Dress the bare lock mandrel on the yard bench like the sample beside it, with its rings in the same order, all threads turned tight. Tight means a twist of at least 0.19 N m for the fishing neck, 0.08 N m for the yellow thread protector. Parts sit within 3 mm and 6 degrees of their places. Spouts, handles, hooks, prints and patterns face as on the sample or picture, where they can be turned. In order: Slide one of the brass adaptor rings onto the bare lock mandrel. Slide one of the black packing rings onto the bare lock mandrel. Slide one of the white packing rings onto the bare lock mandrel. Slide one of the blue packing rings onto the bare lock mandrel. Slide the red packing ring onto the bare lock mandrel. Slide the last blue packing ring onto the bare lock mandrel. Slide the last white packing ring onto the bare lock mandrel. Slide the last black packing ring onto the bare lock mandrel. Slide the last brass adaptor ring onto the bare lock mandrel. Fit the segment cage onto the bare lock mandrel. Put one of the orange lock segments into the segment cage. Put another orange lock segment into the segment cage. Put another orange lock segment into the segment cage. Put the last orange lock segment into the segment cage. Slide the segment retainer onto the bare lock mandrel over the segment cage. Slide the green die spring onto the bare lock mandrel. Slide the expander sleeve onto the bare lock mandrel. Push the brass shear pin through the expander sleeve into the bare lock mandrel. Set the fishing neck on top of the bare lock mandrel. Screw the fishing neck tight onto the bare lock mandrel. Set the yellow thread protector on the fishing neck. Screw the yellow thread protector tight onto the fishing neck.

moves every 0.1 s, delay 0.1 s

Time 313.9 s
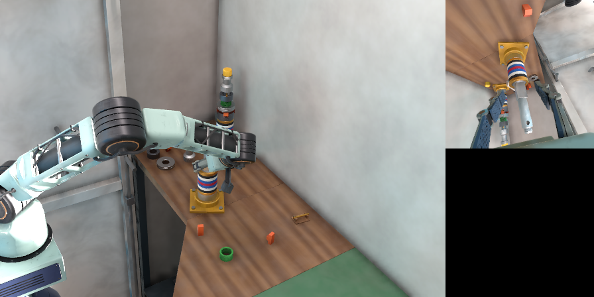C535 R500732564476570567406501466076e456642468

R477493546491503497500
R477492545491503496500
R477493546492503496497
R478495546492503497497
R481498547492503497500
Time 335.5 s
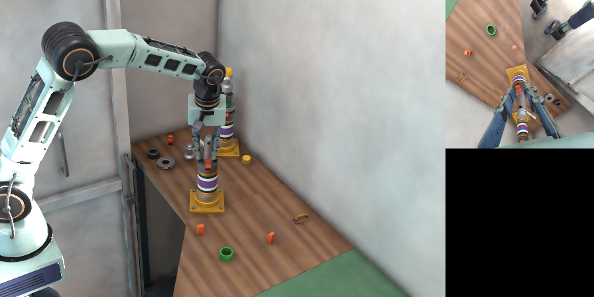C535 R495718559500598518400500499029e428619499

R457510529503502500500
R460510531503502501500
R463510534503502501500
R468510538504503500500
R475510542504503500500
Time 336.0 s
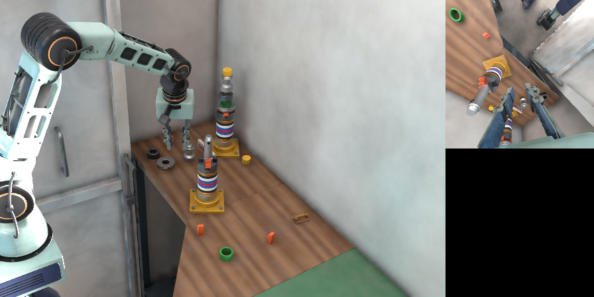C535 R473723576501597524400500503029e420615502

R483511546504502500500
R492512550504502500500
R498512550504502500500
R501515549503502500500
R500518547503502500500
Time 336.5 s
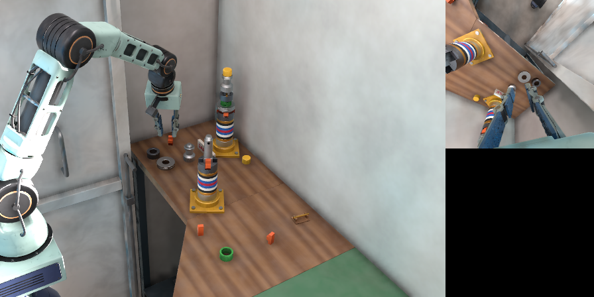C535 R466729602502595530400500508029e425621514

R498522547503501500500
R498524544
R498527544502501499500
R497528542
R496527538
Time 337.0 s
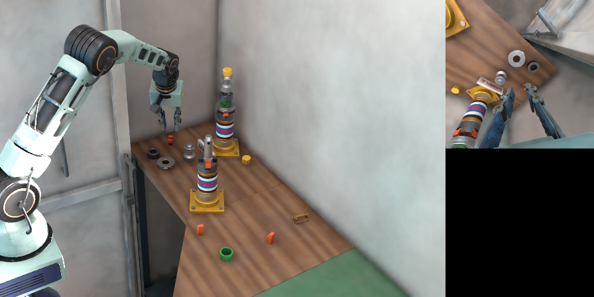C535 R466741627503594533400500510029e432635533

R497523530
R498517521
R499510513
hold
R501500501501500500500
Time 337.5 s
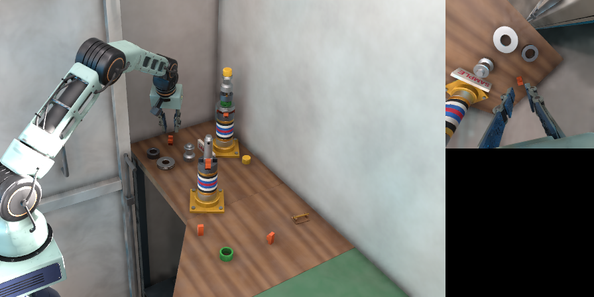C535 R465752642503594533401500510029e433648546

hold
hold
hold
hold
hold
R499507499
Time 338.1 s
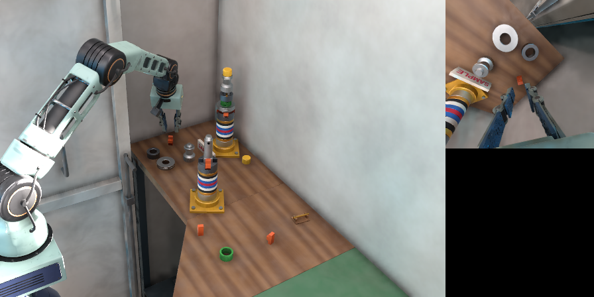C535 R465752643503594534401500510029e433648546

R498514499
R497520500
R498521500500500500496
R499518499
R500513499
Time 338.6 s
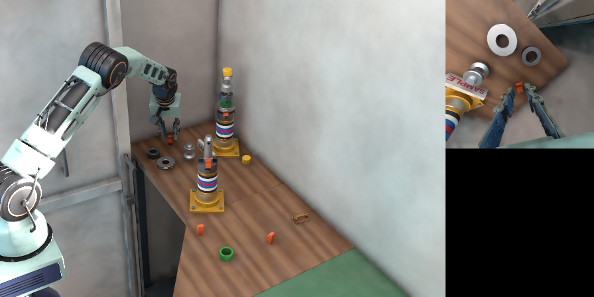C535 R464761643503594534401500510026e434651548

R500506500
hold
hold
R500500500500500500481
hold
hold
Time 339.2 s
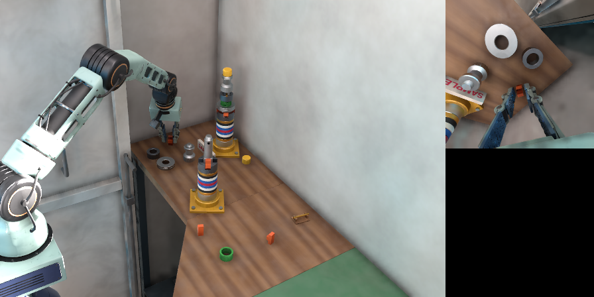C535 R464763642503594534401500510024e434653548

hold
hold
hold
hold
hold
R501491498500502500500
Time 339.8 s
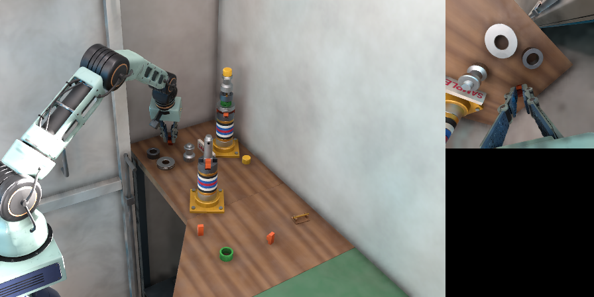C535 R464764642503594534401500510014e434653548

R502482493500505500500
R505472483500510500500
R508469473500516500500
R511468465500520500500
R512471461499523500500
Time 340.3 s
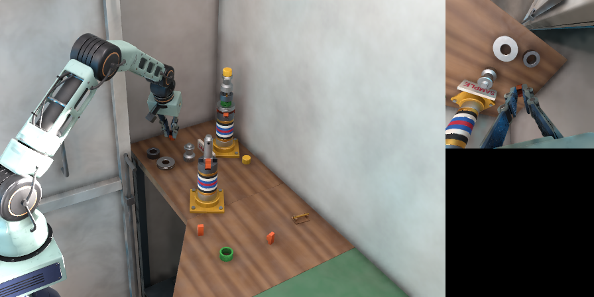C535 R465755637507594534402500522014e429642543

R513473459499524500500
R513475458499524500500
R513475457499525500500
R514475456499526500500
R514476457499525500500
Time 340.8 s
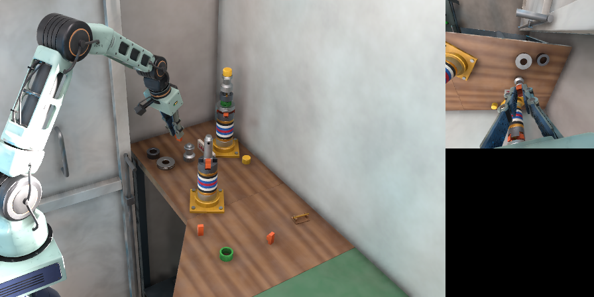C535 R472738612522594527424499565014e416625531

R514476457499525500500
R513476456499525500500
R513476457499525500500
R514476457499525500500
R514478458499525500500
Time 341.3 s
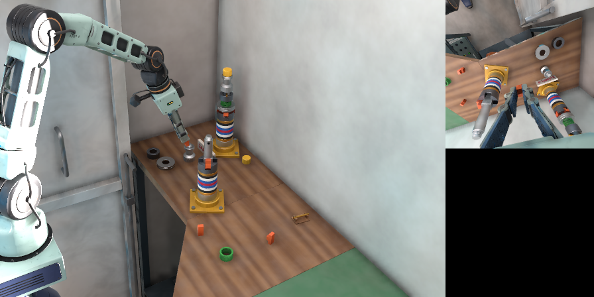C535 R478724588532594514463499593014e406617520

R516486464499521500500
R518495471499517500500
R516505484499510500500
R512511495
R507509500
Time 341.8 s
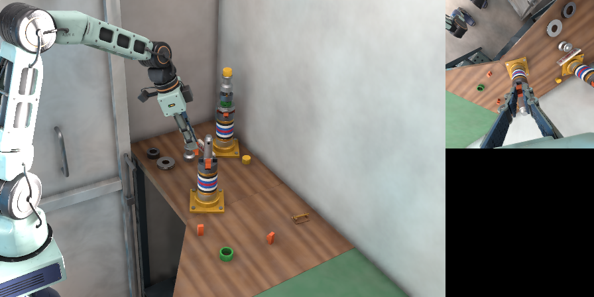C535 R486719570534594501497500600014e405615515

R502503501
hold
hold
hold
hold
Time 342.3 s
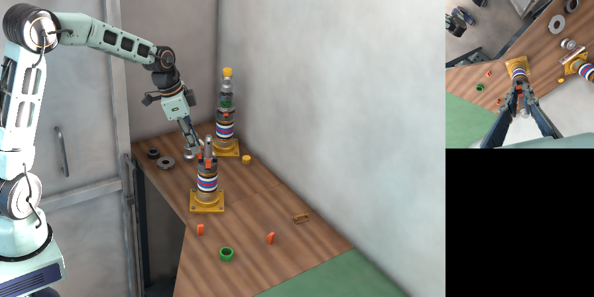C535 R488721570534594501498500600014e406616517

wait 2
R502502501
R503504501
R503505501
R502505501
R501505501
R500505500
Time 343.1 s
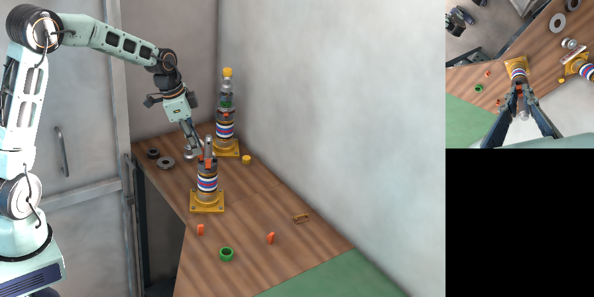C535 R489723571534594501498500600014e407617519

R500505499
R500505500
R500505500
R500506500
R500506500
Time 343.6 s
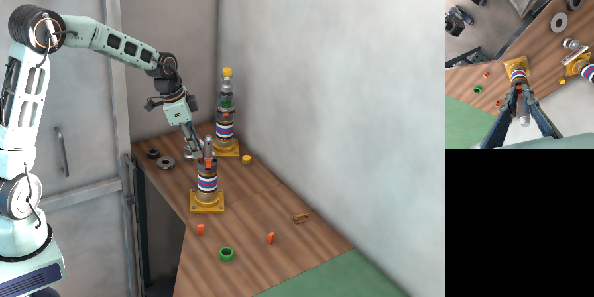C535 R489726571534594501498500600014e407617520

R500505500
R500505500
R500504500
hold
hold
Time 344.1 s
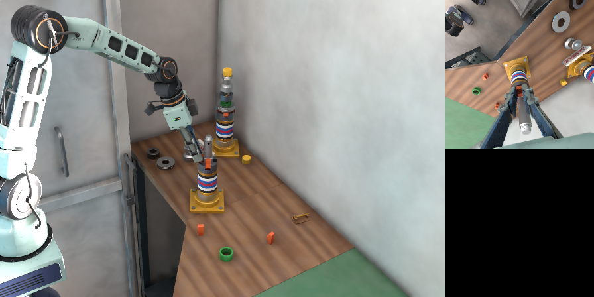C535 R489729571534594501498500600014e408618521

R500501500500500500510
hold
hold
R500500500
R498495500
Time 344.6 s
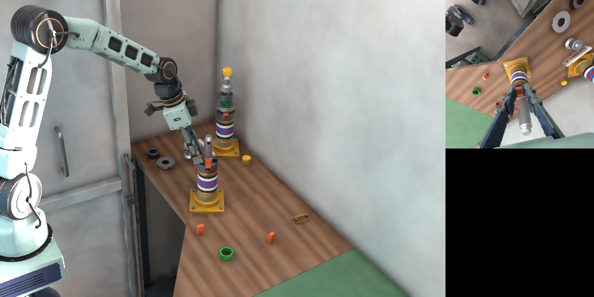C535 R489729571534594501498500600024e408618521

R494487499
R490478497500501501505
R488472493500502501500
R494480482500506503500
R507501466500511505500
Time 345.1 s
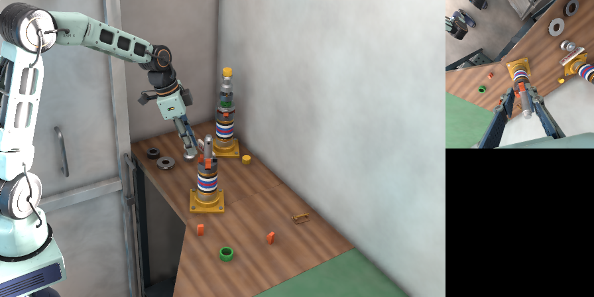C535 R485719568533594501500499600029e404615515

R519516458500514507500
R523520458500515508500
R527520463501516508500
R532521467502516508500
R538521475502516508500
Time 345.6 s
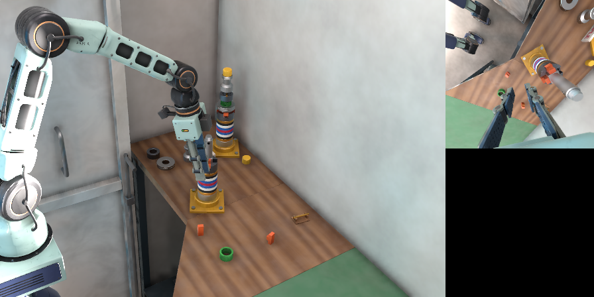C535 R494726549521598495525500597029e412616515

R543520484502516507500
R546521492503515506500
R547521497503514505500
R547521497503512504500
R545523493503509503500
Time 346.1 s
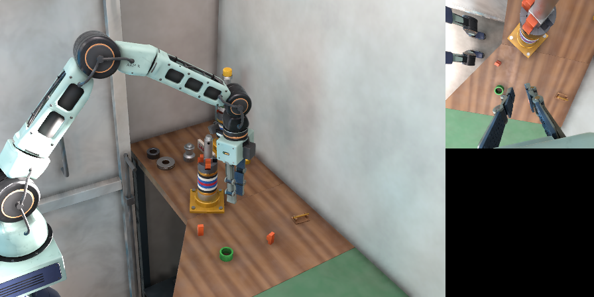C535 R520739539504600497554500584029e436631522

R541523487502507502500
R537523484501505501500
R529520485501503500500
R520515488501501500500
R512508493
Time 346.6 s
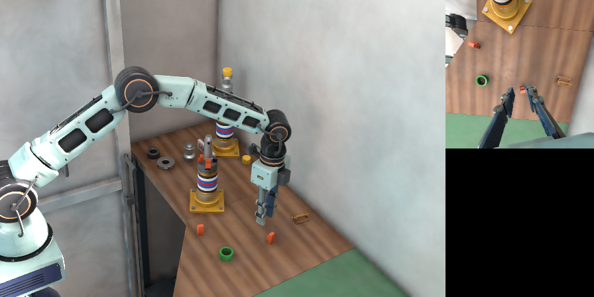C535 R538750532500600499562501578029e457651520

R505503498
hold
hold
hold
hold
R500500499500501500500
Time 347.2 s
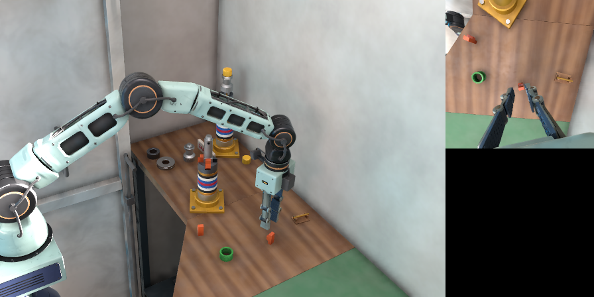C535 R541752530500600500562500578029e459654518

hold
hold
hold
R501507501
R502515501
R502521500500501500500
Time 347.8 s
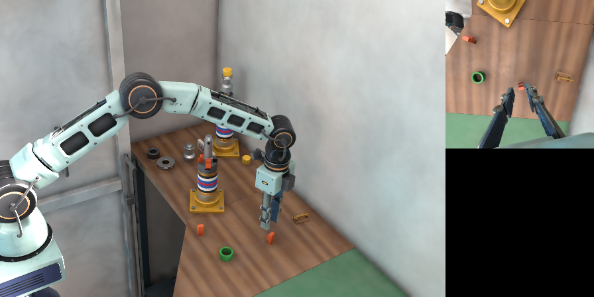C535 R542753530500600500563500578029e460654519

R501521500501501500496
R500518500
R500512500
R500506500
R500502500
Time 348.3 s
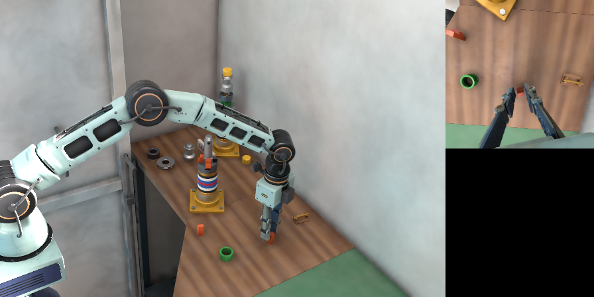C535 R542763530500600500563500577025e462659519

hold
R500500500500500500481
hold
hold
hold
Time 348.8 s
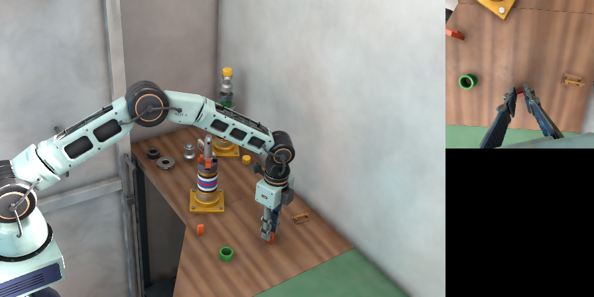C535 R542764530500600500563500577015e462659519

hold
hold
hold
hold
R499490501
R497480504
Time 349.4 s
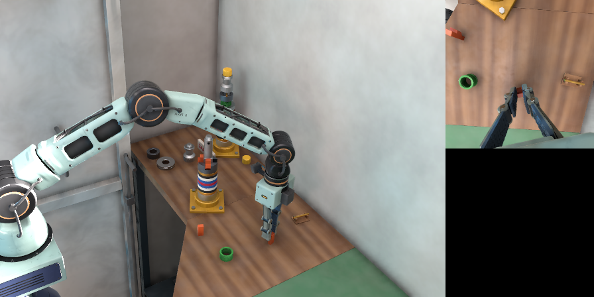C535 R542764530500600500563500577015e462659519

R489474514
R480473524499502500500
R477475534499505500500
R479478541500507500500
R484479544500511501500
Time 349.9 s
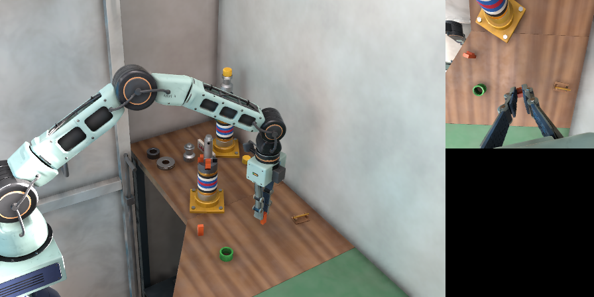C535 R535751540501600500566499575015e454650523

R490477545500514500500
R493476546500516500500
R491475546500517500500
R485474541500518500500
R478472536501519500500
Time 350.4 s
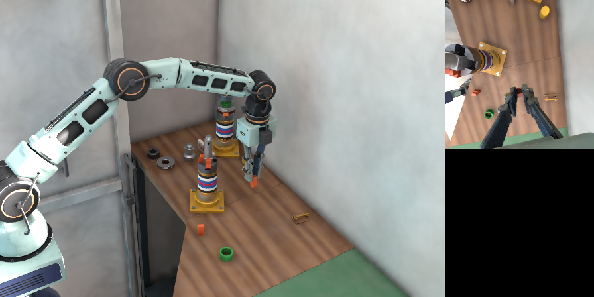C535 R529738566500600499584500555015e449652534

R469471528501520500500
R462472521500519500500
R457473515500518500500
R456476509500517500500e462473503
R459484503499515501500
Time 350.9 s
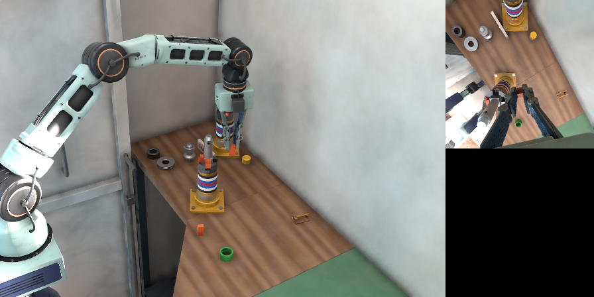C535 R512723581501600500598499521015e435642539

R465493498499513501500
R481504493499508501500
R494510490
R501509493
hold
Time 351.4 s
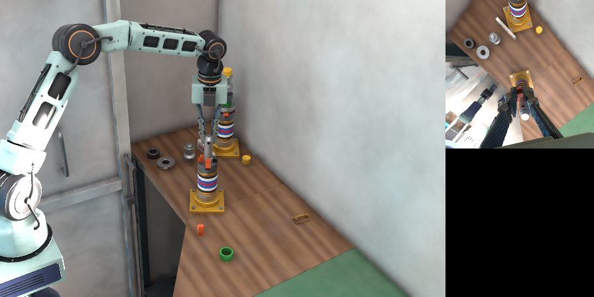C535 R497721580500600500600500502015e422633538

hold
hold
R500500500
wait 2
R500501499
R500502498501500500500
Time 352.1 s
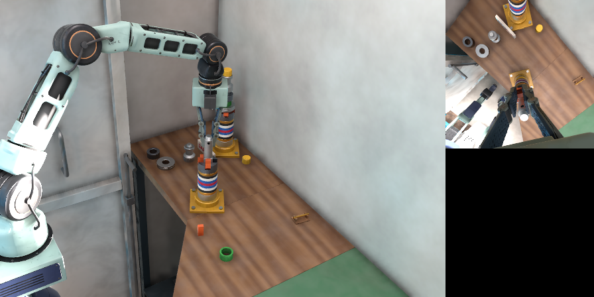C535 R497722579500600500600500503015e422633538

R500503497
R500504496501501499500
R500505497
R500505498
R500505499
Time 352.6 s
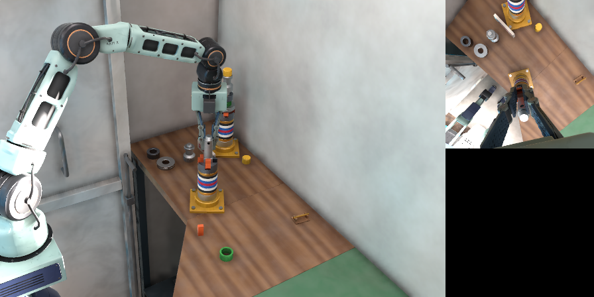C535 R497724578501600501600499502015e421632537

R500505500
R500505500
R500506500
R500506500
R500505500
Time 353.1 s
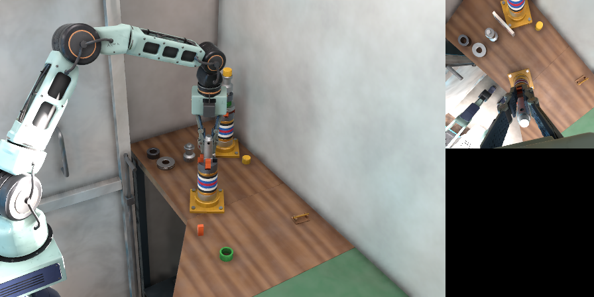C535 R497727577501600501600499502015e422633538

R500505500
R500506500
R500504500
R500502500
hold
hold
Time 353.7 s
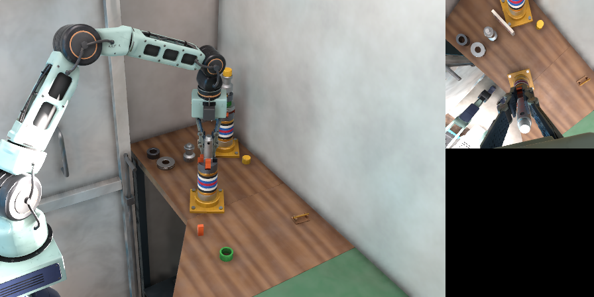C535 R497729577501600501600499502015e422634538

R500500500
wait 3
R500500500500500500510
R500500500500500500509
hold
hold
R500497502
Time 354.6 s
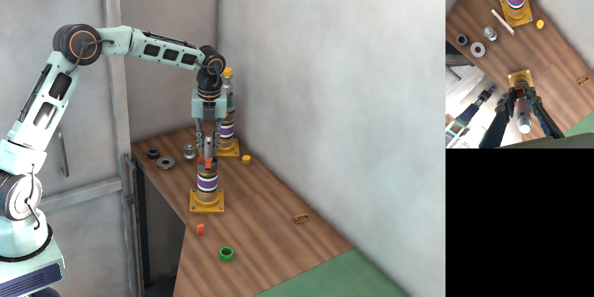C535 R497729577501600501600499502024e422634538

R500489506
R498481510500498500506
R494473512500494501500
R489475510500487501500
R482488503500478500500
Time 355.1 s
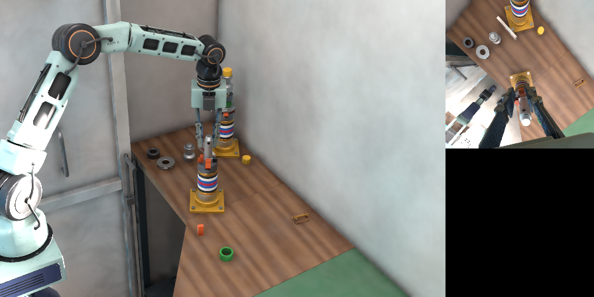C535 R496721581500600501600500506030e422633538

R478500496500471500500
R480505493500469500500
R484507490500468500500
R487508489500468501500
R490508487500469501500
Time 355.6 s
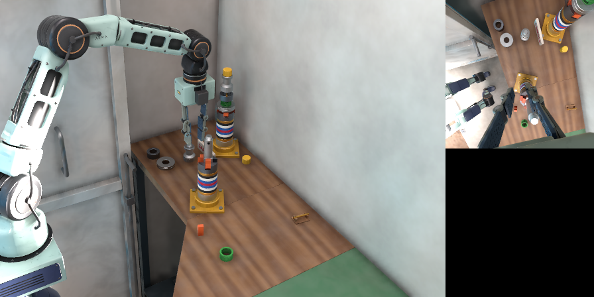C535 R487720580500600501583499555030e416626532

R493509486500469500500
R495509485500468500500
R497509485500468501500
R499511483500468501500
R501511482500469500500
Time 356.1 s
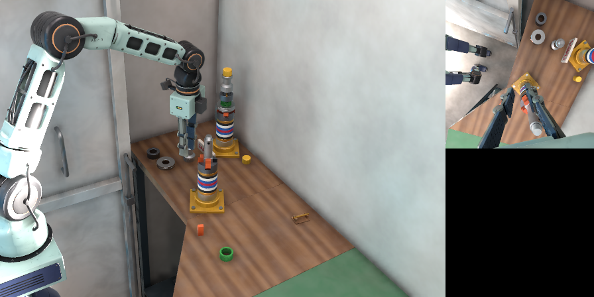C535 R483725572499600501537499593030e416622525

R503511482500469500500
R504512482500468500500
R505512481500468500500
R507512480500469500500
R508512480500469500500
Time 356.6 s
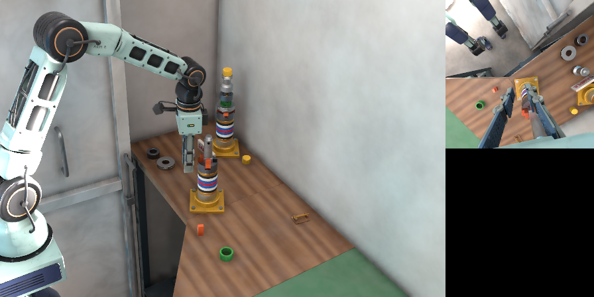C535 R484732562499600501477499597030e420621519

R509513479500468500500
R508513479500469500500
R509513480500469500500
R509513481500468500500
R508514481500468500500
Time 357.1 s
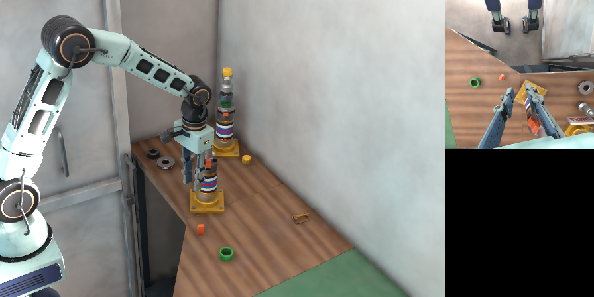C535 R488738552499600500431499572030e425621514

R507514482500469500500
R507515483500469500500
R507516485500469500500
R506516487500470500500
R504515490500474499500
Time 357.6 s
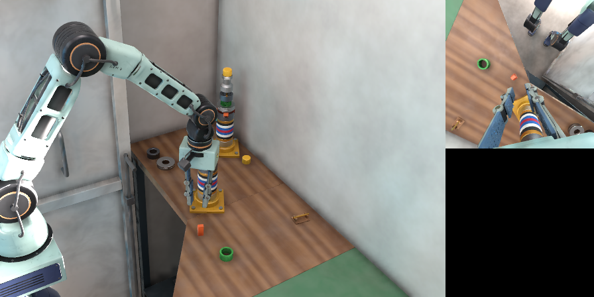C535 R492747541499600500401499514030e431623509

R502512494500480500500
R501508498500488500500
R501504499500495500500
hold
hold
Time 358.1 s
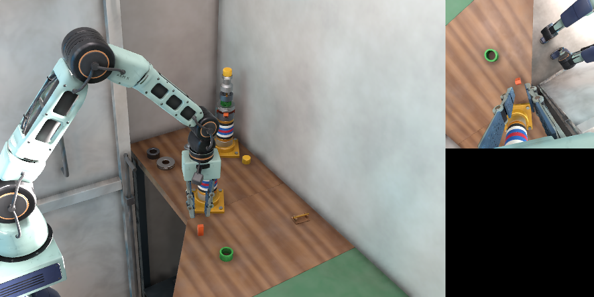C535 R493753538499600499402499482030e436625507

hold
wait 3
R500507500
R501514500501499499500e505505506
R501519499
R501520499501499499496
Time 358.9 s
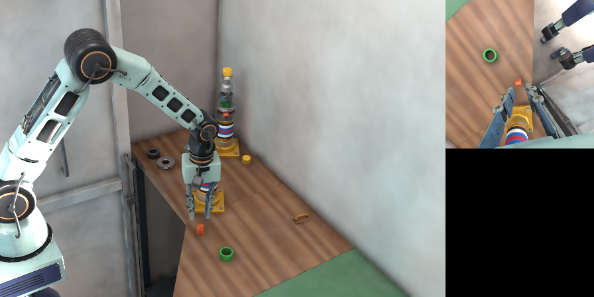C535 R493755537499600499402499482030e437626508

R500518499
R500513500500500500500
hold
hold
R500500500500500500480
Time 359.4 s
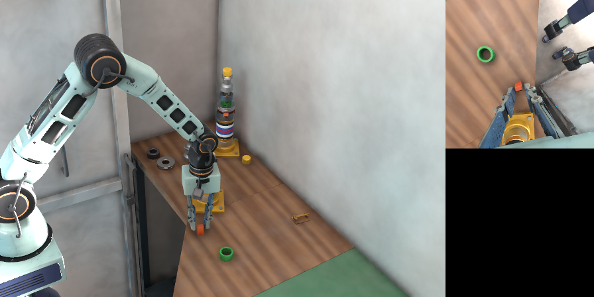C535 R494764537500600500402500481026e441629510

hold
hold
hold
hold
hold
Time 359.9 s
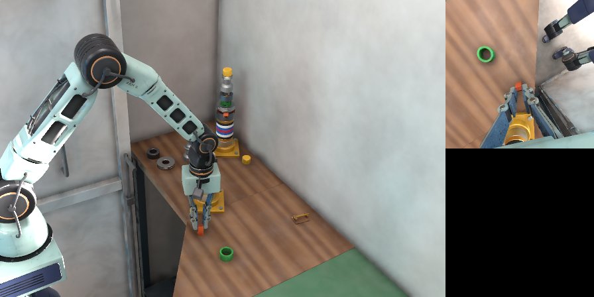C535 R494764537500600500402500481014e441629510

hold
hold
R502490501500503500500
R506479502500507500500
R515469505500515500500
R524465508500523500500
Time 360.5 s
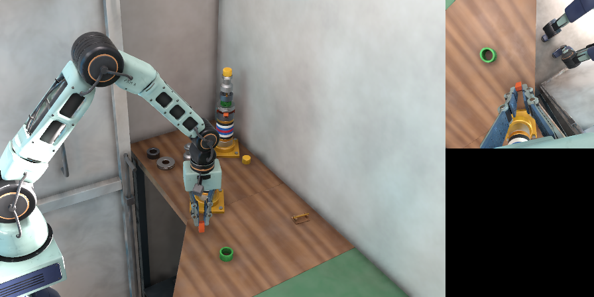C535 R495759538500600500401500486014e439628509

R530466511500528500500
R532470512499531500500
R530474513499532500500
R525476516500532499500
R518475519500531499500
